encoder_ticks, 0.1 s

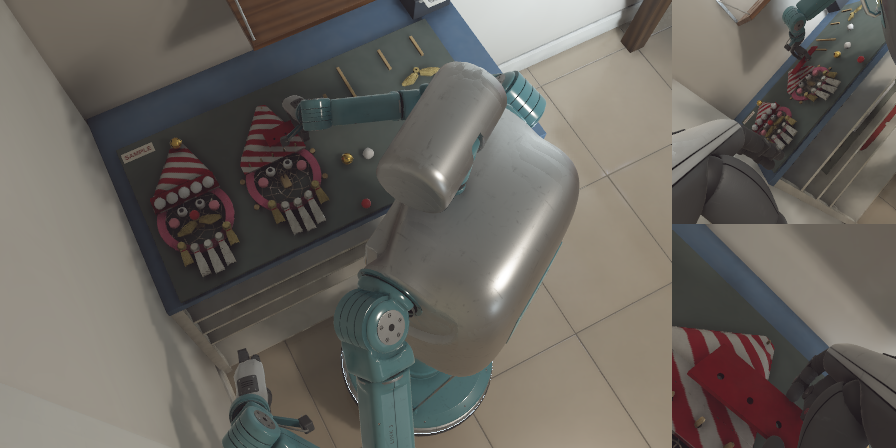R joints 35 21 -47 88 1 -84 73, 528 -191 55, 0 0 -100, 86 -50 0, 24, tips 16 20 107, 17 74 108, 6 44 65. L joints -41 33 77 140 101 -98 -37, 180 410 281, 0 0 -100, -77 64 0, 96, tips 15 12 123, 21 -106 124, 4 -106 125. Torso joints 368. Base. Camera -78 497 1553, 23 -32 -92, -84 -55 -2
2450,2285,1510,3048,2054,1092,2877,24,16,20,107,17,74,108,6,44,65,1584,2429,2928,3637,3203,931,1627,96,15,12,123,21,-106,124,4,-106,125,368,0,0,2048

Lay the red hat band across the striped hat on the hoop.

2489,2189,1482,2957,2019,1088,2897,9,16,23,106,17,70,107,6,44,66,1584,2429,2928,3637,3203,931,1627,96,15,12,123,21,-106,124,4,-106,125,369,0,0,2048
